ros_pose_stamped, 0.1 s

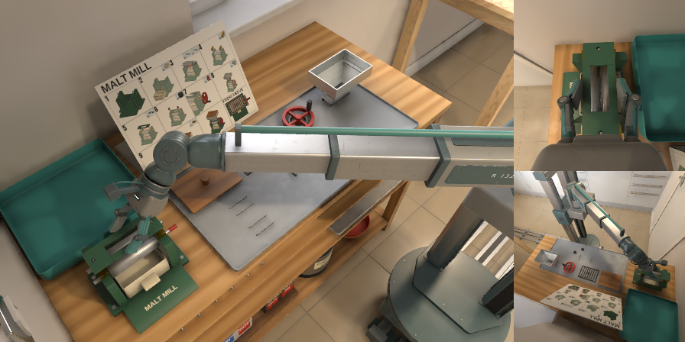R 844 -545 161, 71 1 -71, 1 -100 0, 57. Base. Camera 909 -20 970, -39 -46 -79, -76 65 -1
pose: {position: {x: 0.8438, y: -0.5454, z: 0.1608}, orientation: {x: -0.924, y: -0.004, z: -0.383, w: 0.002}}
gripper: {position: 0.0572}
base: {forward: 0.0000, left: 0.0000, turn_left: 0.000}

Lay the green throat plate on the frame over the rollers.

pose: {position: {x: 0.8438, y: -0.5455, z: 0.1517}, orientation: {x: -0.924, y: -0.004, z: -0.383, w: 0.001}}
gripper: {position: 0.0477}
